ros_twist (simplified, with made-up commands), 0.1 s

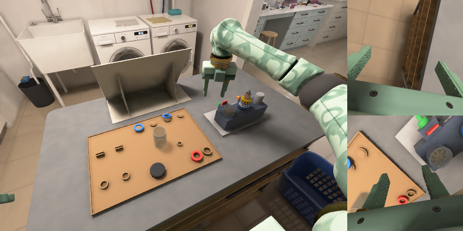R 543 -387 168, -1 0 -100, -51 -86 1, 56. L 476 363 80, 42 0 -91, 0 -100 0, 110. Base. Head -25 44. Camera 162 -35 525, 65 -30 -70, -42 -91 0

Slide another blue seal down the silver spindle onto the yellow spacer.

right_twist: {linear: {x: 0.071, y: 0.246, z: -0.091}, angular: {x: 0.00, y: 0.00, z: 0.00}}
right_gripper: {position: 0.056}
left_twist: {linear: {x: 0.000, y: 0.000, z: 0.000}, angular: {x: 0.00, y: 0.00, z: 0.00}}
left_gripper: {position: 0.110}
cmd_vel: {linear: {x: 0.000, y: 0.000}, angular: {z: 0.00}}
head: {pan: 0.00, tilt: 0.00}
